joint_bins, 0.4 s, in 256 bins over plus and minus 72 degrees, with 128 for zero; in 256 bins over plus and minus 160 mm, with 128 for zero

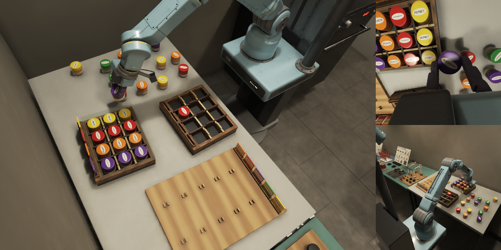R joints -5 46 -8 83 0 35 -11, 728 -3 130, 38 -2 -93, -7 -100 -1, 41. Torso joints 530. Base. Camera 914 581 861, -36 -41 -84, -83 55 9

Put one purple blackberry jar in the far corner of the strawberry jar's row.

127 114 146 155 129 112 114 110 128 128 128 128
